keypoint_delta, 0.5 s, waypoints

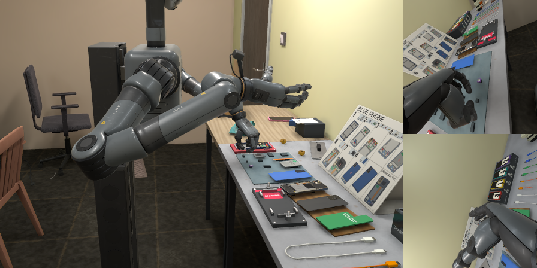R 241 178 1035, 59 -17 79, 77 42 -48, 96, tips 17 -13 122, 29 106 123, 6 107 125, -18 107 121. L 192 556 1475, -3 100 3, -73 -4 69, 7, tips 18 -30 107, 25 -63 109, 6 -44 75, -13 -40 67. Base. Camera 610, 0 31 95, 100 -1 0

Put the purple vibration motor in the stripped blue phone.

R500500500 L517528439514501503501499483t500501500i500500500m500500500r500500500 B500500500
